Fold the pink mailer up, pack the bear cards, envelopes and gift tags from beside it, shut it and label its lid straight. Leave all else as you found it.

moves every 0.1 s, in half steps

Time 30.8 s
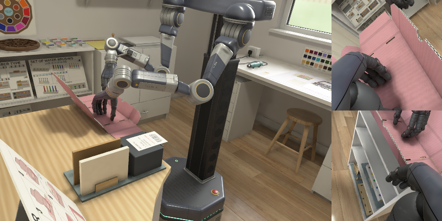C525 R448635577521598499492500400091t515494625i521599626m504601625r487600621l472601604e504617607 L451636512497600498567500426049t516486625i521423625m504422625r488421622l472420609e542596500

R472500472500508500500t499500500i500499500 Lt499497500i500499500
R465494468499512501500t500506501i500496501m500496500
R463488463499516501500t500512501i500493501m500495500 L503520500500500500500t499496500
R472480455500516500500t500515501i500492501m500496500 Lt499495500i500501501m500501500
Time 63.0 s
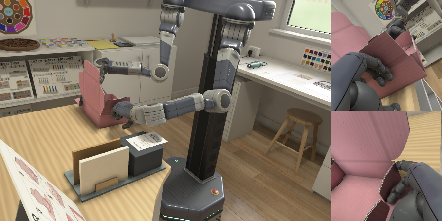C525 R435634534554557438425498434096t513476618i522628612m503561625r491533567l481534562e503610590 L468630490466586537559550436036t515479624i524427625m506429624r490460566l478461560e560602497

L489506514500512500500
R510512499503500497500 L492506511499508499500m501497501
R510510496 L494504511m501494502
R514508491503500497500t503501501i502505496m502507501l500499500 Lm501493502
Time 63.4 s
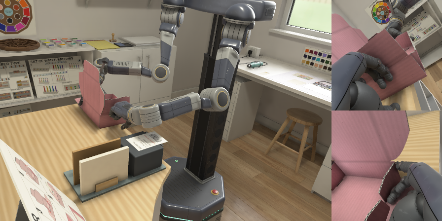C525 R435634534553557438424499435096t513475618i522630611m503560624r491533567l481534562e503610590 L467631490467586539556551434034t515479624i524427625m506433624r490460566l478461560e557600495

R517508489t503501501i503505496m503509501 Lm501491502
R516508487501500499500i504505496m503510501 Lm501490502
R508508489i504504496m502510502l501501500 Lm501489502
R506510491m499507503 Lm501488502
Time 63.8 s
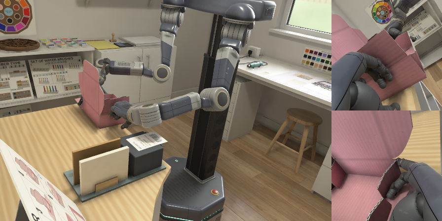C525 R437635534553558438424499435096t512475618i525637604m507569625r491533567l481533562e505611591 L467631490467586539556551435035t515479624i524427625m506432624r490460566l478461560e557600496

R506512494m496502503l502502500 Lm501487502
Lm501487503
Rm497493500l501500501 Lm501487503
Ri503502498m497491499l500499501 L496504510m501487502
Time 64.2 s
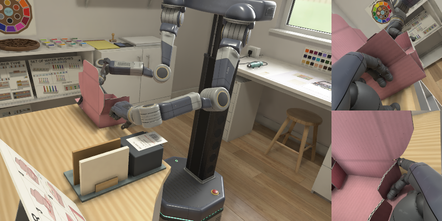C525 R437634533552558437424498435096t511474617i526638604m504567626r491533567l481534562e505611591 L468631490467586538556551435036t515479624i524427625m506429625r490460566l478461560e557600496

Rm498490498l500498502 Lm502487502
Ri501502497m498490498l500499501
Ri501501499m499490498l501500500 Lm502487501
Ri502501498m500494499l501501499
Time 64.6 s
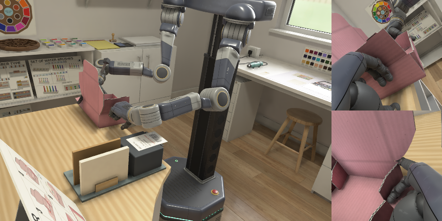C525 R437634533552557437424497435096t511473616i527639602m503561624r491533567l480533563e505611591 L467631490467586538556551435037t515479624i524427625m507427625r490460566l478461560e557600495

Rt502501501i501500500m501504501
Rt500496497i496496504m502507501
Rt500495496m503510502 Lm501488502
Rt500495497m502512504l502501500
